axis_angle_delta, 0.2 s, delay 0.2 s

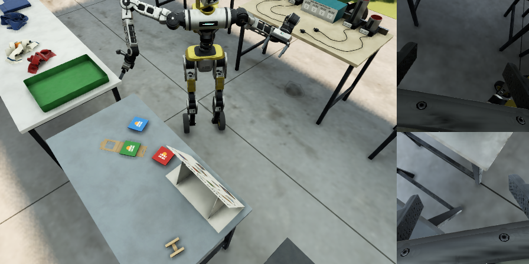R 132 -609 121, -9 -53 -84, -98 18 -1, 110. L 353 354 372, 46 -60 -65, -78 -62 2, 110. Base. Camera 1597 -216 1256, -61 6 -79, 10 99 0

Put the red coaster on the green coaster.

right position: 0.0 -0.1 -0.1; rotation: 0.34 0.91 -0.24 0.1
left position: 0.2 -0.1 0.0; rotation: 0.66 0.05 -0.75 0.7
base: 10.9 -1.1 -11.8
